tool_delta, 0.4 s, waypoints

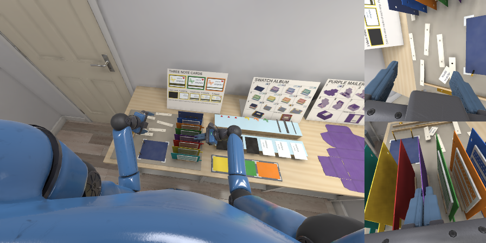R 89 750 362, -81 57 13, 12 -5 99, 5. L -196 654 414, 26 82 51, -37 57 -73, 94. Base. Head 11 57. Camera 860, 0 84 54, 100 0 0

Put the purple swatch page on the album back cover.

R618511429504502517495 L500499500500501501500 B500500500 E500500
